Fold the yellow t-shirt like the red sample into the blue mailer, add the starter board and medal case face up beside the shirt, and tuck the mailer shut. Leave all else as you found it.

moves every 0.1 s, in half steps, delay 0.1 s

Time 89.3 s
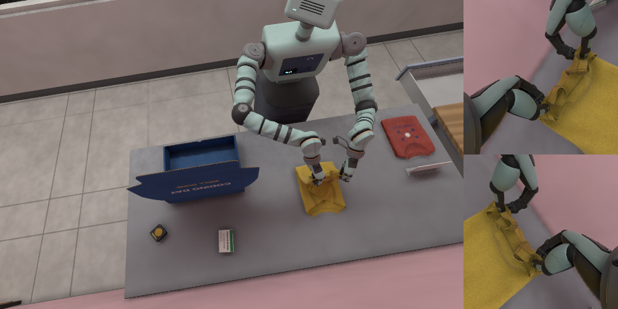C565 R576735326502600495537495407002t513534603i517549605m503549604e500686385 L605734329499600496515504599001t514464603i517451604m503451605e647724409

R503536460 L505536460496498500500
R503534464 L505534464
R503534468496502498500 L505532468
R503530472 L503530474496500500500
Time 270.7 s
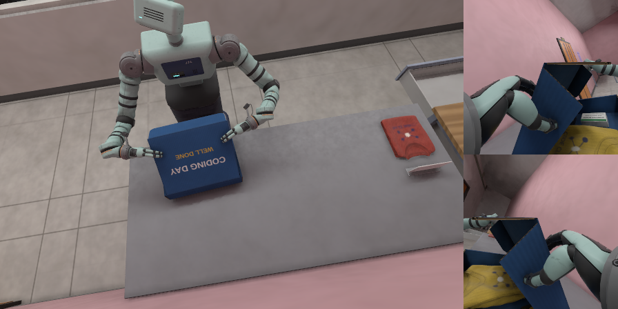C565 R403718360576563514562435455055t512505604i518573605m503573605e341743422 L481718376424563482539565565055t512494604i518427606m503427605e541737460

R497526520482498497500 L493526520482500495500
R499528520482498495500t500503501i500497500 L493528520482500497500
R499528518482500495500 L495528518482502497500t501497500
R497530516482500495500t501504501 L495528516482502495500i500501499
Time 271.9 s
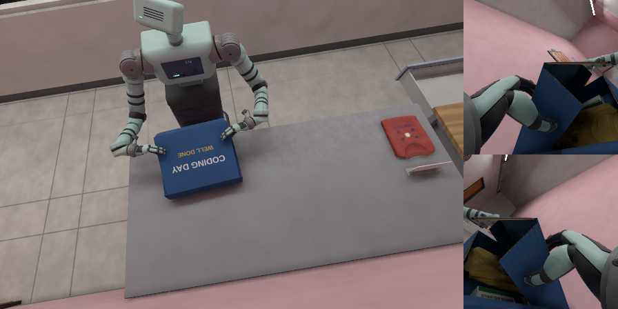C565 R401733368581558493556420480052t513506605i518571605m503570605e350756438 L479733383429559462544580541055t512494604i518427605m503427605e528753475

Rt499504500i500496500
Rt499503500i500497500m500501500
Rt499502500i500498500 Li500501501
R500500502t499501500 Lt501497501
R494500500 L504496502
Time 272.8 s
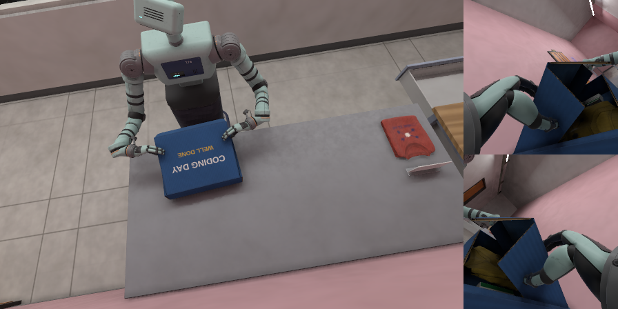C565 R399734367580559494557420480053t512505605i518572605m503571605e349756438 L481734384429559461544580541054t513494605i518427606m503427605e528753476

R488498500 L510496504m500502500
R492498502t501503500m500499500 L506498504m500502500
R494498502t501501500m500499500 L502498502502500500500t500496499i500503499m500503499
Rt500496500i500502500m500503500 Lt500505499i500499499m500498500
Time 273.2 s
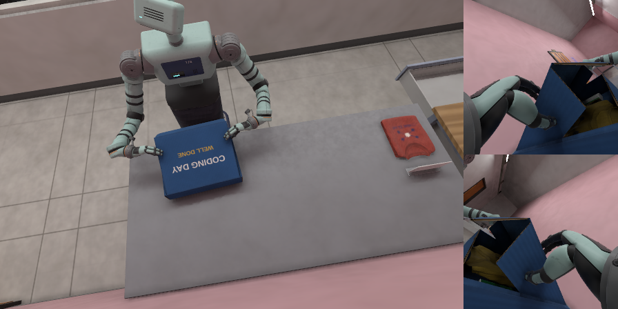C565 R397734367580559494557420480047t512510605i518571605m503570605e347755438 L483734384429559462544580541047t513489605i518429606m503430605e529752477

Rm500503500 Li500498499
Rt500496500i500503500 Lt500506500i500497500
Ri500501500 Li500499500
R504496500 L502498504 B500500499
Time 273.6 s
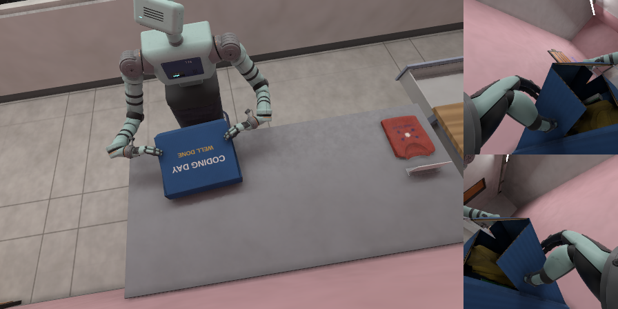C565 R397734367580559494557420480053t512507605i518573605m503573605e347755438 L483734384429559462544580542054t512494604i518427605m503428605e529752476

R508496498502498500500 L506498504 B499500497
R510498498 L508496504498498500500 B499500494
R514498496500496500500 L512496506498496500500 B499500492
R518496495 L516498509500496500500 B499500490
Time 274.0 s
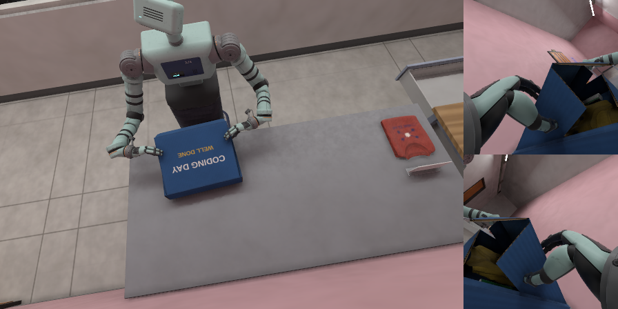C565 R397734367580559494557421480054t512506605i518573605m503573605e347755438 L483734384429559462544580541054t512494604i518427605m503428605e529752476

R522496493498496500500 L518498509500494500500 B498500487
R526498491500494500500 L522496509500494500500 B497500485
R528496491500492500500 L524496511500494500500 B497501484
R532496489500492500500 L526498513500492500500 B497501482
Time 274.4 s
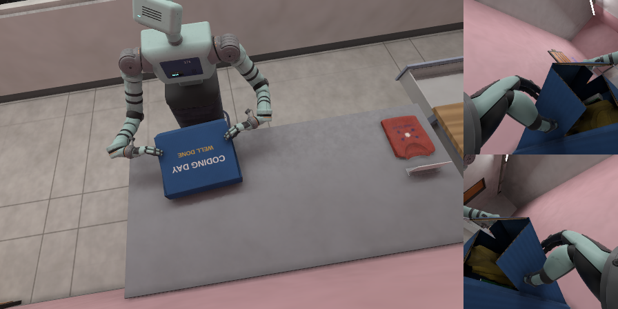C565 R397734367580559495557420480054t512506605i518573605m503573605e347754438 L483734385429559462544580541054t512494604i518427605m503428605e529752477

R536496487500494500500 L530498513500492500500 B497500480
R536498487500492500500e529494473 L532498513500492500500 B497500479
R537498485498492500500e529492471 L532496513500492500500 B497500478
R539496485498492500500e523490471 L532496513500492500500 B497500477
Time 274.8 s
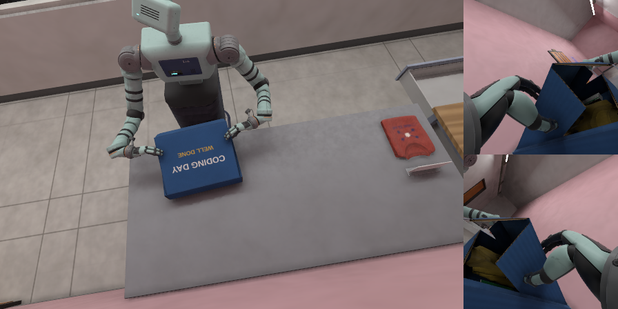C565 R397734367581559495557420480054t512506605i518573605m503573605e349752439 L484734385429559462544580541054t512494604i518427605m503428605e530751477

R541496485500492500500 L534498513500490500500 B496500477
R541496485500492500500 L534498513500490500500 B496500477
R540496487500490500500 L534498515500490500500 B496501477
R539498485500490500500 L534496515500492500500 B497501477
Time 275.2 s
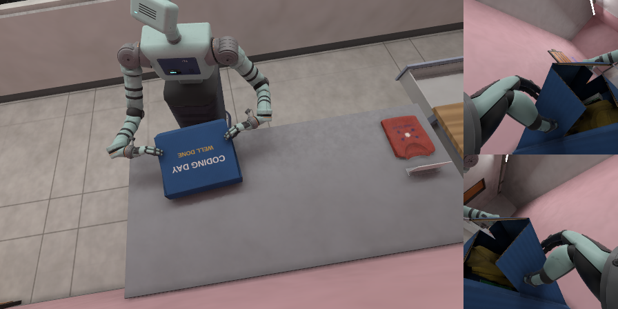C565 R397734367581559495557420480054t512506605i518573605m503573605e349750439 L483734385429559462544580541054t512494604i518427605m503428605e530750477

R541498485500492500500 L534496515500492502500 B497500477
R539496485500492500500 L530498513500492500500 B497500478
R532496487498492500500 L528498513498492500500 B497500480
R532496489498494500500 L528498513498492500500 B497500481
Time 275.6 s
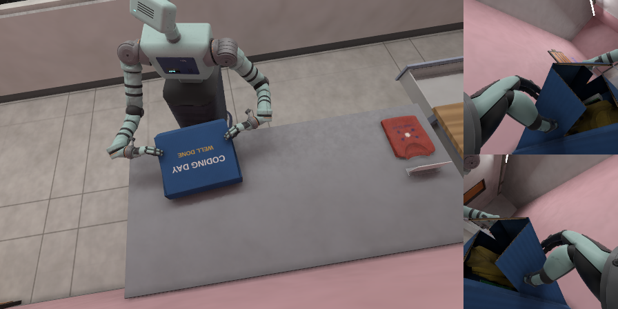C565 R397734366581559495557420480054t512506605i518573605m503573605e350747440 L483734384429559462544580541054t512494604i518427605m503428605e530750477

R532496489500494500500 L526498511500492500500 B497500482
R528496491500494500500 L524496509500494500500 B497500483
R524498493500496500500 L520496509500494500500 B497500485
R520498493500496500500 L518496509500494500500 B498500487
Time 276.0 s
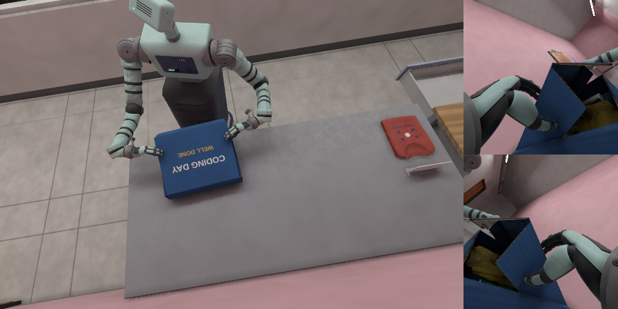C565 R397734367581559494557420480054t512506605i518573605m503573605e351744441 L483734384429559462544580541054t512494604i518427605m503428605e529749477

R516496495500496500500 L514496508500496500500 B499500490
R512496496 L510498506 B499501492
R508498498500498502500 L508498504500498500500 B499501494
R504496500
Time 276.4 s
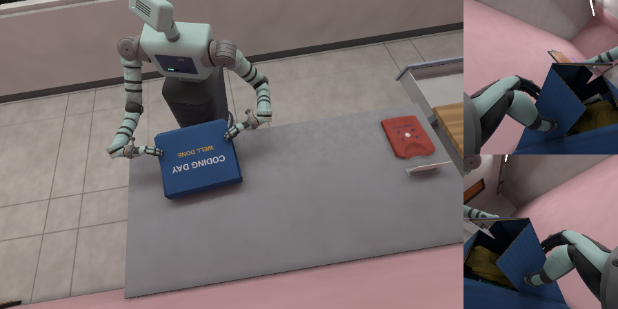C565 R397734367581559494557420480054t512506605i518573605m503573605e351743442 L483734384429559462544580541054t512494604i518427605m503428605e529749478

R500496502
R498498502
hold
hold
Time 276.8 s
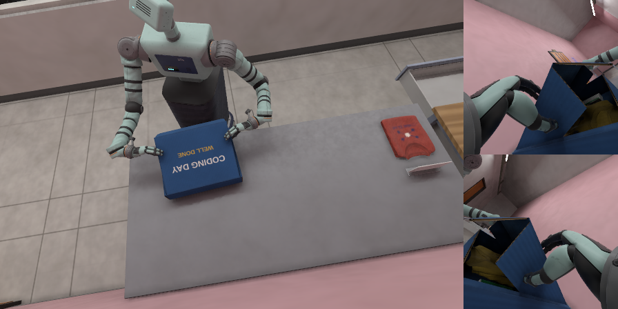C565 R397734366580559494557421480054t512506605i518573605m503573605e351742442 L483734384429559462544580541054t512494604i518427605m503428605e529749478

R492490504
R486480504502502500500e480494499
R484470503504504500500e470492501
R484460503504504498500e472490499
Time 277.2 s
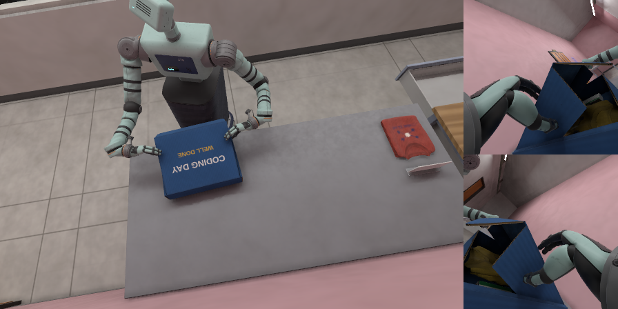C565 R396732367580560494557421478054t512506605i518573605m503573605e349742442 L484734384429559462544580541054t512494604i518427605m503428605e529749478

R488452504506506498500e480490499
R492448506508508498500e486494500
R504448510510510498500
R514454514512512498500
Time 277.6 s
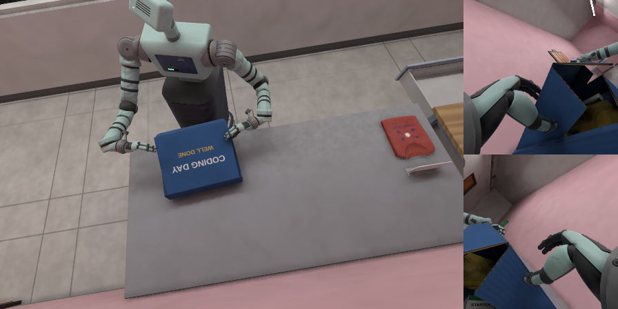C565 R394722367580559493555422471054t512506605i518573605m503573605e344740442 L483734384429559462544580541054t512494604i518427605m503428605e529749478

R521460519514514498500
R525468521514514498500
R527474521514514498500
R529482521514514498500
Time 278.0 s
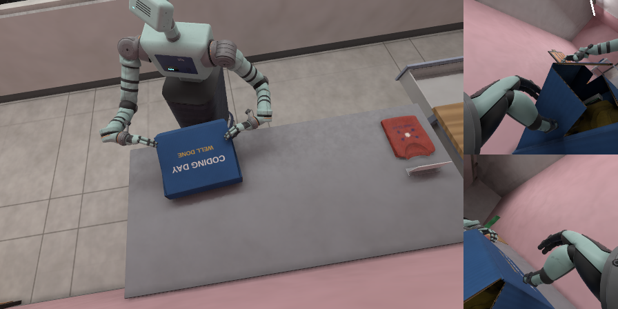C565 R399714371579560491551426457054t512506605i518573605m503573605e343742444 L483734384429559462544580541054t512494604i518427605m503428605e529749478

R533486521514514498500
R535488521514514498500
R537490523514514498500
R539490523514514498500
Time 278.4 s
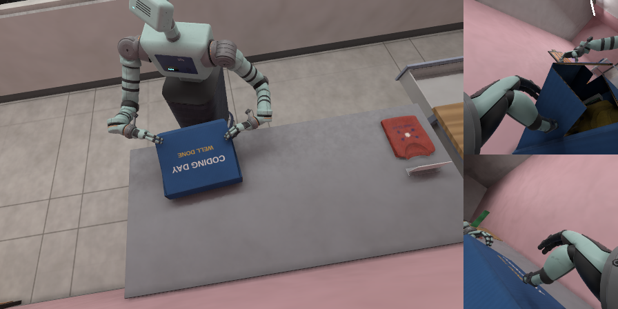C565 R406712375579561489545431444054t512506605i518573605m503573605e343744447 L483734384429559462544580541054t512494604i518427605m503428605e529749478

R539492523514514498500e522512509
R539494525512514498500e526514509
R543496527512512498500
R545498528514512498500e512506502
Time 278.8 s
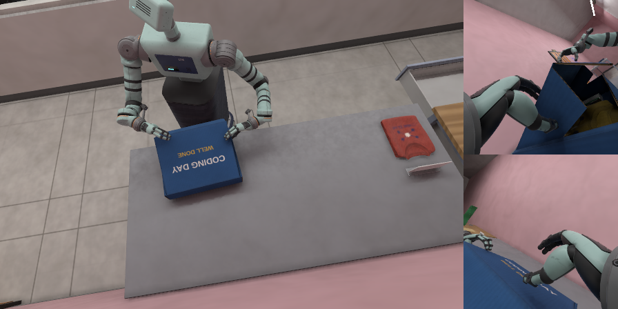C565 R415711380578561487538437432054t512506605i518573605m503573605e347747449 L483734384429559462544580541054t512494604i518427605m503428605e529749478

R547498528514514498500e508502500
R547498530514514498500e508500498
R549500530514514498500e504496494
R551502530512512500500e504494490
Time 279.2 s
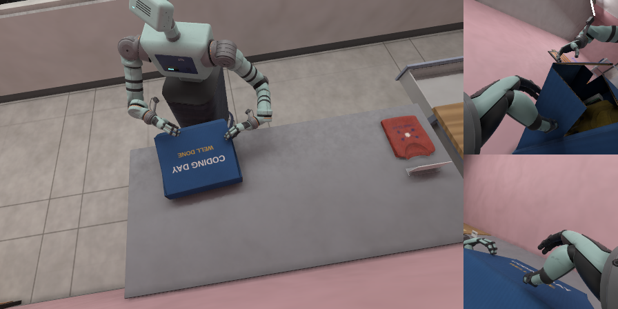C565 R426711385577562486530445422054t512506605i518573605m503573605e350748450 L483734384429559462544580541054t512494604i518427605m503428605e529749478

R549504530512512500500e512496488
R547504528514512498500e520498489
R545506528512512498500e522498491
R543508527510510500500e518496491
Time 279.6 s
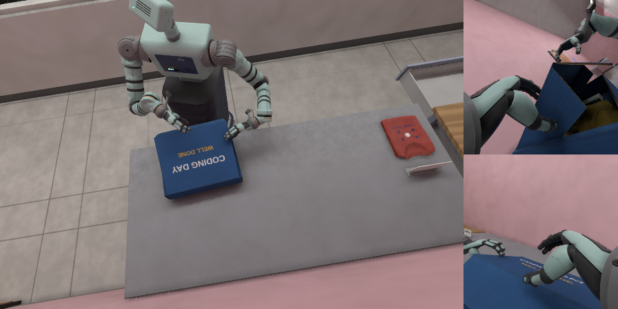C565 R437713391576563485522453414054t512506605i518573605m503573605e353747448 L484734384429559462544580541054t512494604i518427605m503428605e529749478

R541518525e504494492
R539530523e492494494
R527536519e486496498
R516534511e490504508
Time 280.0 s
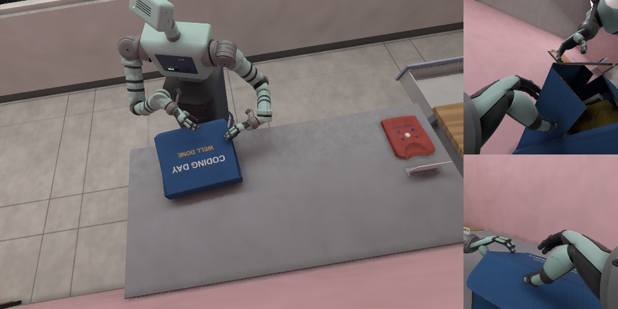C565 R446718396575564484519456412054t512506605i518573605m503573605e355747446 L484734384429559462544580541054t512494604i518427605m503428605e529749478

R506528504e494508512
R502522502e494506510
R498512502e496504506
Re498500502
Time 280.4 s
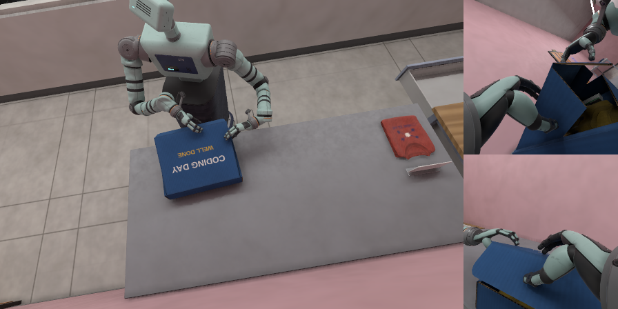C565 R448725397575564484519456412054t512506605i518573605m503573605e353748448 L484734384429559462544580541054t512494604i518427605m503428605e529749478

hold
R500496502
L500496502
L508486500502498498500
L514474494504498496500
